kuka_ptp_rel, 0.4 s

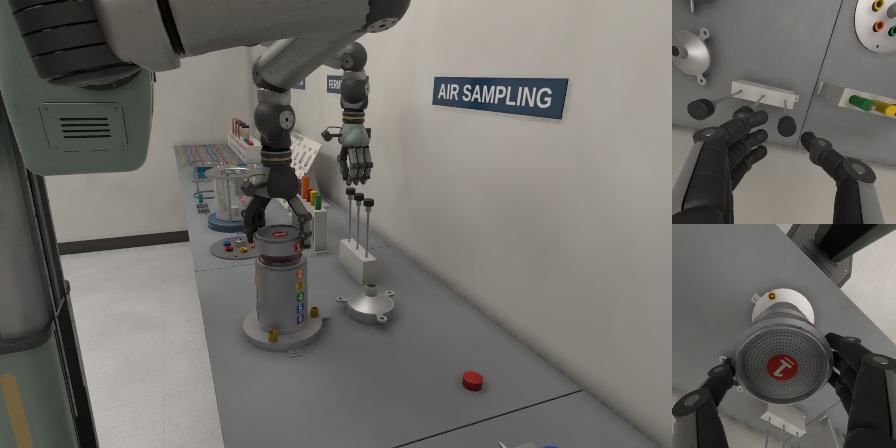R joints 102 7 -110 123 -69 0 71, 345 3 218, 1 -1 -100, -68 73 -1, 102, tips 0 -62 145, 23 53 147, 0 58 147, -23 53 147. L joints 108 33 -121 79 -72 19 53, 616 274 265, -1 0 -100, -14 99 0, 37, tips 0 29 145, 23 -27 147, 0 -27 146, -23 -27 147. Torso joints 855. Base. Camera 152 -817 527, 34 88 -32, 93 -36 2

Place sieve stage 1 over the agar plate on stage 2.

R: PTP_REL {A1 -0.17, A2 -0.68, A3 0.06, A4 -0.47, A5 -0.05, A6 0.01, A7 0.23}
R: GRIP(87.3)
L: PTP_REL {A1 -1.39, A2 -0.24, A3 -0.36, A4 -2.54, A5 0.85, A6 -0.09, A7 0.77}
